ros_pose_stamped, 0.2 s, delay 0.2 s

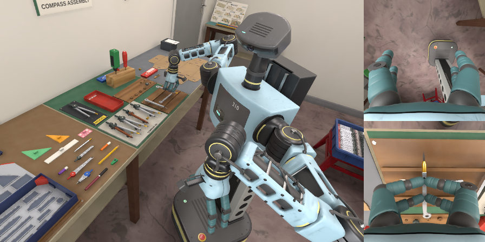R 132 -530 34, 1 1 -100, 75 66 1, 0, tips 19 -7 108, 19 7 108, -19 8 108, -19 -8 108. L 368 289 224, 1 0 -100, 0 -100 0, 112, tips 19 66 131, 19 -66 131, -19 -66 131, -19 66 131. Base. Camera 597 520 731, -37 -69 -62, -91 39 11
right_pose: {position: {x: 0.1321, y: -0.5303, z: 0.0335}, orientation: {x: 0.413, y: 0.911, z: 0.007, w: 0.001}}
right_gripper: {position: 0.0000}
right_thumb: {thumb_x: 0.0186, thumb_y: -0.0072, thumb_z: 0.1082}
right_index: {index_x: 0.0186, index_y: 0.0075, index_z: 0.1079}
right_middle: {middle_x: -0.0186, middle_y: 0.0079, middle_z: 0.1084}
right_ring: {ring_x: -0.0186, ring_y: -0.0078, ring_z: 0.1084}
left_pose: {position: {x: 0.3680, y: 0.2892, z: 0.2244}, orientation: {x: 1.000, y: -0.001, z: 0.003, w: 0.000}}
left_gripper: {position: 0.1117}
left_thumb: {thumb_x: 0.0186, thumb_y: 0.0661, thumb_z: 0.1311}
left_index: {index_x: 0.0186, index_y: -0.0664, index_z: 0.1310}
left_middle: {middle_x: -0.0186, middle_y: -0.0661, middle_z: 0.1310}
left_ring: {ring_x: -0.0186, ring_y: 0.0661, ring_z: 0.1310}
base: {forward: 0.0000, left: 0.0000, turn_left: 0.000}

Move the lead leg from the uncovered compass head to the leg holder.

right_pose: {position: {x: 0.0936, y: -0.5648, z: 0.0309}, orientation: {x: 0.423, y: 0.906, z: 0.002, w: 0.001}}
right_gripper: {position: 0.0003}
right_thumb: {thumb_x: 0.0186, thumb_y: -0.0051, thumb_z: 0.1068}
right_index: {index_x: 0.0186, index_y: 0.0043, index_z: 0.1051}
right_middle: {middle_x: -0.0186, middle_y: 0.0034, middle_z: 0.1052}
right_ring: {ring_x: -0.0186, ring_y: -0.0030, ring_z: 0.1051}
left_pose: {position: {x: 0.3691, y: 0.2895, z: 0.2241}, orientation: {x: 1.000, y: -0.001, z: 0.003, w: 0.000}}
left_index: {index_x: 0.0186, index_y: -0.0661, index_z: 0.1310}
base: {forward: 0.0000, left: -0.0001, turn_left: 0.000}
